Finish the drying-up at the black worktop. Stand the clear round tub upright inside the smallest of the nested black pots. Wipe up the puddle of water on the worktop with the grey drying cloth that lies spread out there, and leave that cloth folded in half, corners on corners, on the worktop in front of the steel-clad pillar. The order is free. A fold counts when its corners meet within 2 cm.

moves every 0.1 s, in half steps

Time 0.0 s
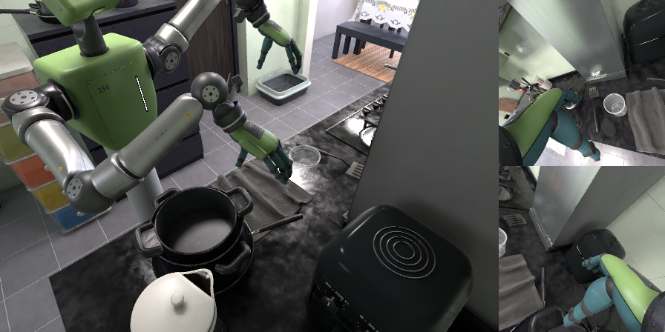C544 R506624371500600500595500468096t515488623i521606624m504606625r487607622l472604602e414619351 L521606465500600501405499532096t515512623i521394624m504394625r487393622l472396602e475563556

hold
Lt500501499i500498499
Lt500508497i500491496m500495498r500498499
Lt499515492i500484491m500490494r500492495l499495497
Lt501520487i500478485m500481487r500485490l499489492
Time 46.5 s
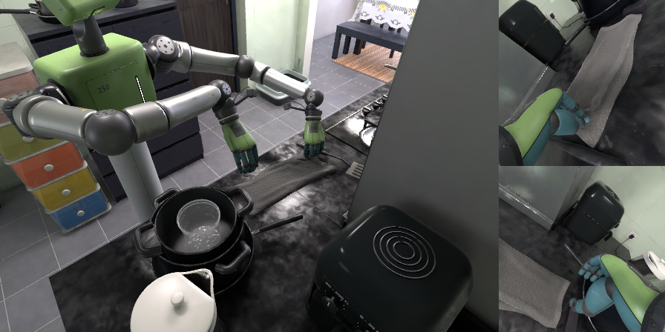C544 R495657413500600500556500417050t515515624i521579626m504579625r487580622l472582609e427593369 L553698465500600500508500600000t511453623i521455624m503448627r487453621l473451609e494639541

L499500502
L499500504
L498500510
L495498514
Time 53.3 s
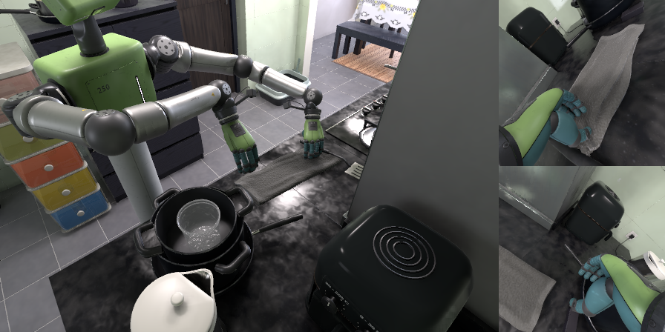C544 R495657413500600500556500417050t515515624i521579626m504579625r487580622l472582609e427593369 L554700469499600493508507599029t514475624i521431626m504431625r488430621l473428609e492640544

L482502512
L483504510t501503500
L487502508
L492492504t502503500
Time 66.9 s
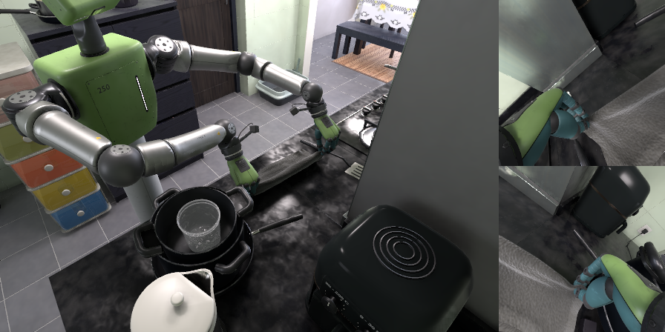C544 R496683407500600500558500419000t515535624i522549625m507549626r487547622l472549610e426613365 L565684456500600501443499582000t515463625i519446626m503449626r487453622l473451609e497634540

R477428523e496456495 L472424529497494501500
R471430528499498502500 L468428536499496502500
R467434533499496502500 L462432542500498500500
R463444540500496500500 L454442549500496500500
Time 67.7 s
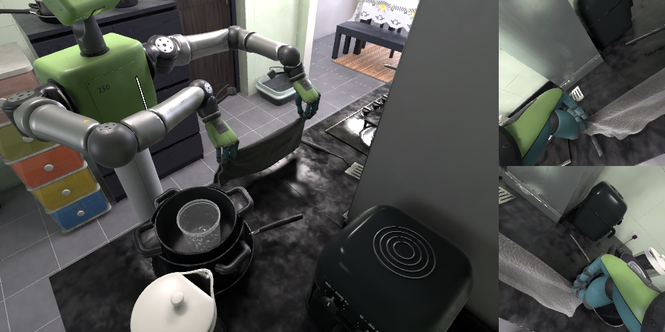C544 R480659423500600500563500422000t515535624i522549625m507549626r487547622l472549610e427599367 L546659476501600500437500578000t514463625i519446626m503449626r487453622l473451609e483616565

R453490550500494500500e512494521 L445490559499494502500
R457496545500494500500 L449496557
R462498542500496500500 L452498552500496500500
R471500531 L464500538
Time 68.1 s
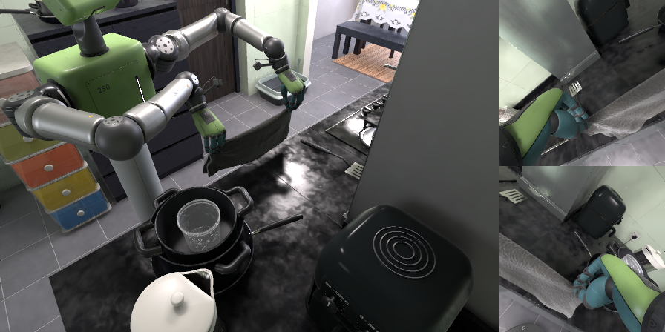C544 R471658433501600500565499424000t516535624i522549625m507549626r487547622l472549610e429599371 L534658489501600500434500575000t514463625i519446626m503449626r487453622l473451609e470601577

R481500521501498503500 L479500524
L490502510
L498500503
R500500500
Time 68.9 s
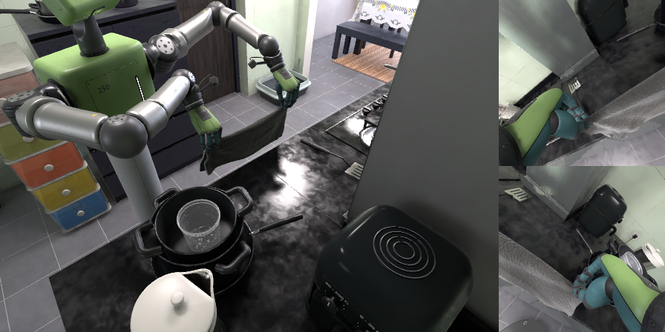C544 R468658436500600500566500425000t516535624i522549625m507549626r487547622l472549610e430599373 L532658492500600500434500575000t514463625i519446626m503449626r487453622l473451609e466598579

hold
hold
hold
hold
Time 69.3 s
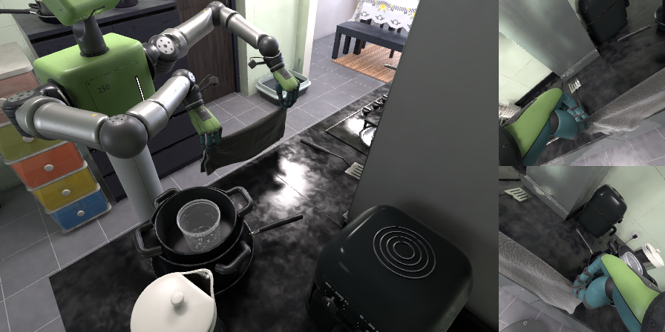C544 R468658436500600500566500425000t516535624i522549625m507549626r487547622l472549610e430599373 L531658492500600500434500575000t514463625i519446626m503449626r487453622l473451609e466598579

hold
hold
hold
hold
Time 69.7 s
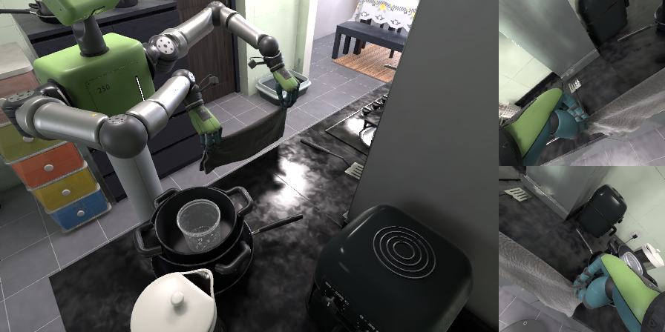C544 R468658436500600500566500425000t516535624i522549625m507549626r487547622l472549610e430599373 L531658492500600500434500575000t514463625i519446626m503449626r487453622l473451609e466598579

hold
hold
hold
hold
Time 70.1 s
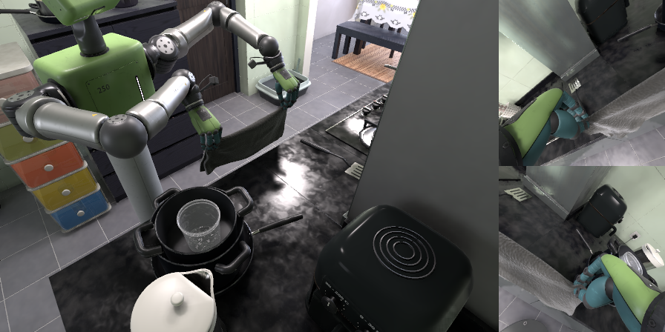C544 R468658436500600500566500425000t516535624i522549625m507549626r487547622l472549610e430599373 L531658492500600500434500575000t514463625i519446626m503449626r487453622l473451609e466598579

hold
hold
hold
hold
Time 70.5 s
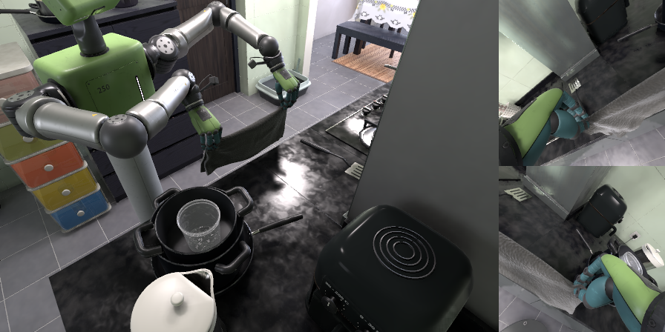C544 R468658436500600500566500425000t516535624i522549625m507549626r487547622l472549610e430599373 L531658492500600500434500575000t514463625i519446626m503449626r487453622l473451609e466598579

hold
hold
hold
hold
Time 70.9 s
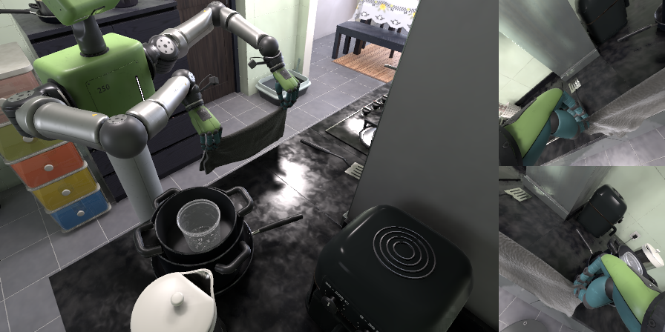C544 R468658436500600500566500425000t516535624i522549625m507549626r487547622l472549610e430599373 L531658492500600500434500575000t514463625i519446626m503449626r487453622l473451609e466598579

hold
hold
hold
hold
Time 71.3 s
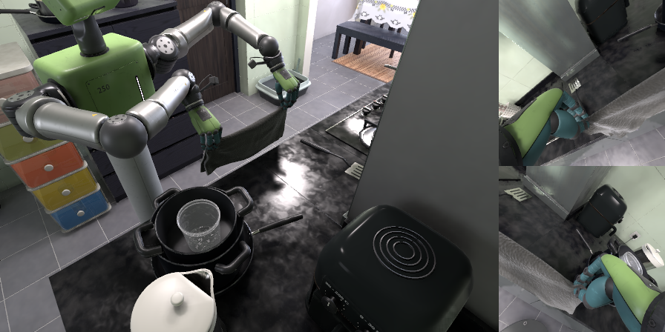C544 R468658436500600500566500425000t516535624i522549625m507549626r487547622l472549610e430599373 L531658492500600500434500575000t514463625i519446626m503449626r487453622l473451609e466598579

hold
hold
hold
hold
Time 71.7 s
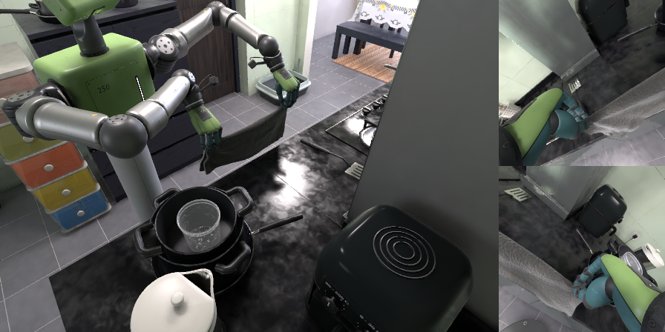C544 R468658436500600500566500425000t516535624i522549625m507549626r487547622l472549610e430599373 L531658492500600500434500575000t514463625i519446626m503449626r487453622l473451609e466598579

hold
hold
hold
Re499480502
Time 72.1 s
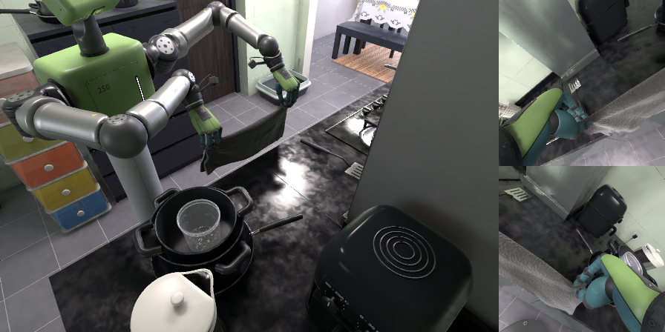C544 R468658436500600500566500425000t516535624i522549625m507549626r487547622l472549610e430599373 L531658492500600500434500575000t514463625i519446626m503449626r487453622l473451609e466598579

Re497452508
Re495436514
Re492432519
Re490430522
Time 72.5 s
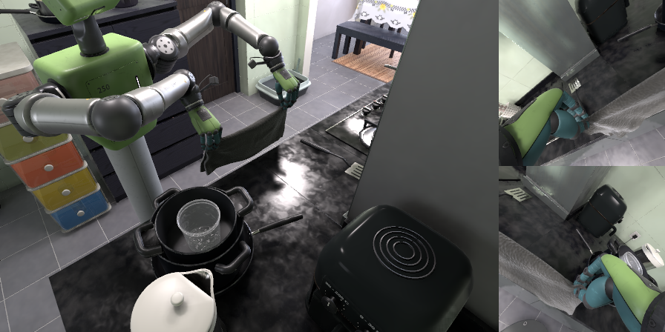C544 R468658436500600500566500425000t516535624i522549625m507549626r487547622l472549610e429587376 L531658492500600500434500575000t514463625i519446626m503449626r487453622l473451609e466598579

Re490438522
hold
hold
hold
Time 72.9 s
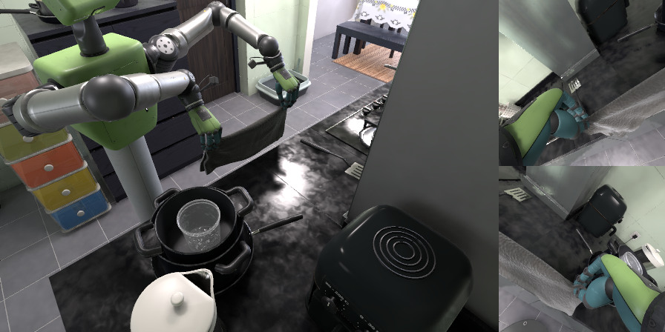C544 R468658436500600500566500425000t516535624i522549625m507549626r487547622l472549610e428579379 L531658492500600500434500575000t514463625i519446626m503449626r487453622l473451609e466598579

hold
hold
hold
hold
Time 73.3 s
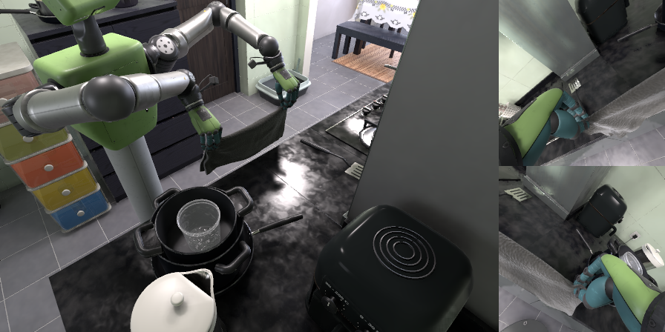C544 R468658436500600500566500425000t516535624i522549625m507549626r487547622l472549610e428579379 L531658492500600500434500575000t514463625i519446626m503449626r487453622l473451609e466598579

hold
R505506496 L507506497
R512514494e505520493 L512514494
R522524486e507542483 L522524486
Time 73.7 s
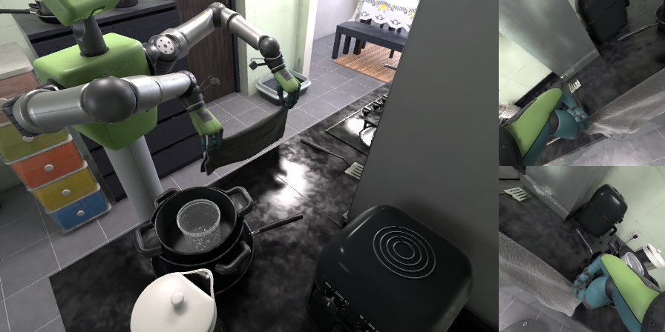C544 R470659435500600500566500425000t516535624i522549625m507549626r487547622l472549610e428581378 L533659491500600500434500575000t514463625i519446626m503449626r487453622l473451609e467599578

R531532480e507558476 L532532481
R538536470e503570471 L539536471
R542538464e498578464 L542538464
R543538459e494578467 L543536459
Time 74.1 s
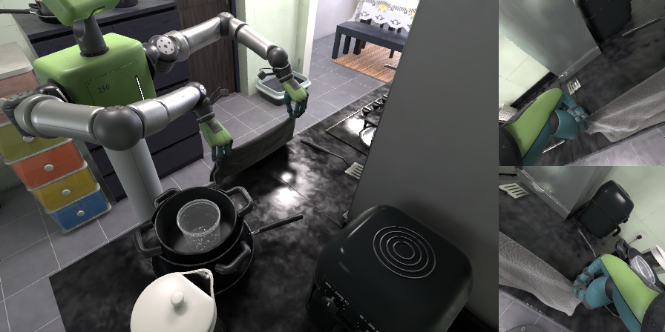C544 R477667429499600500566501425000t516535624i522549625m507549626r487547622l472549610e429596372 L541667485500600500434500575000t514463625i519446626m503449626r487453622l473451609e476608572

R541538458e490560472 L541536458
R538542458 L541540458
R540544457 L540546460
R538548458 L537548460500500500500
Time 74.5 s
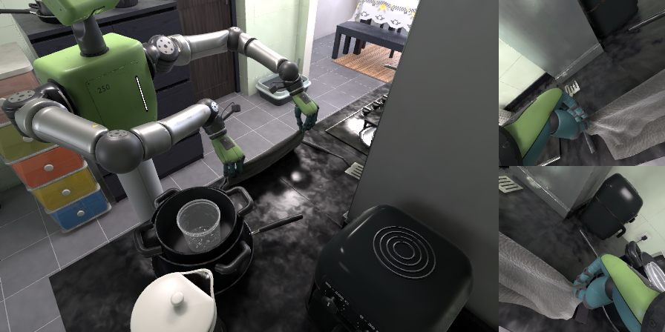C544 R486676420499600500566501425000t516535624i522549625m507549626r487547622l472549610e428606367 L550676476500600500434500575000t514463625i519446626m503449626r487453622l473451609e485620563

R536550459 L536550459
R536550459 L536550459e529538452
R536548459 L536548459
R535544461e497520498 L536544462
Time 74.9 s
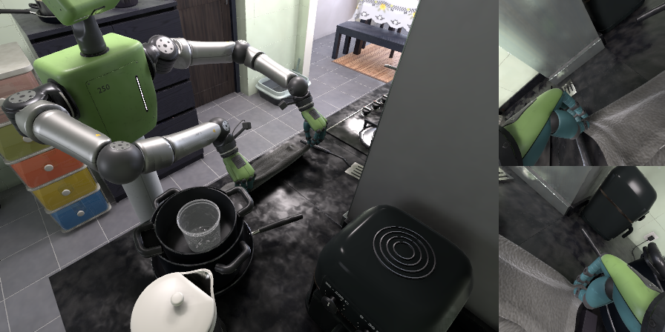C544 R495687411499600500566500425000t516535624i522549625m507549626r487547622l472549610e427612366 L558687467500600500434500575000t514463625i519446626m503449626r487453622l473451609e491629552

R532540464e498518499 L532542464
R530536467e498518499 L530536467
R529530469e499516502 L529530469
R525524471 L525524471
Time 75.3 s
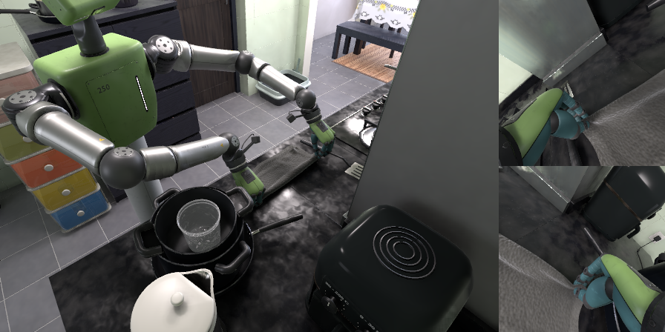C544 R501695403499600500566500425000t516535624i522549625m507549626r487547622l472549610e427616366 L565695459500600500434500575000t514463625i519446626m503449626r487453622l473451609e495636542

R521520476 L521520476
R514514483 L514514483
R508508491501500498500 L508508491
L505504496
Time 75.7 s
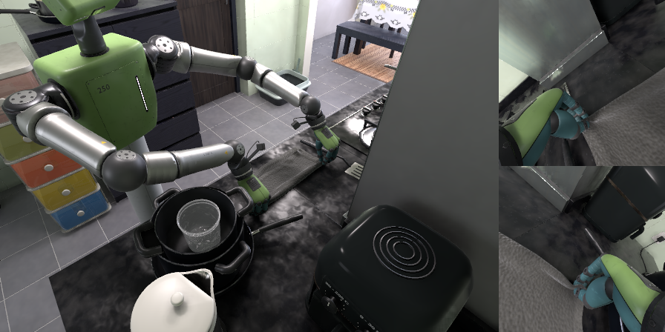C544 R505698399500600500566500425000t516535624i522549625m507549626r487547622l472549610e426619366 L568698455500600500434500575000t514463625i519446626m503449626r487453622l473451609e496639536

hold
L500500500
hold
R500498500 L499498502
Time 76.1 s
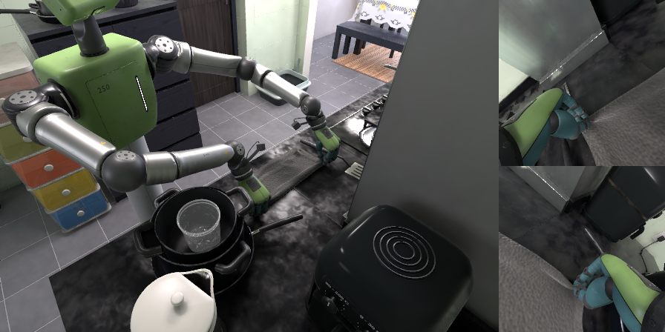C544 R505698399500600500566500425000t516535624i522549625m507549626r487547622l472549610e426619366 L568698455500600500434500575000t514463625i519446626m503449626r487453622l473451609e497639536

R500488500 L499488502
R498474503 L498474503
R495454507 L497450505
R494434508e498456492 L494432508
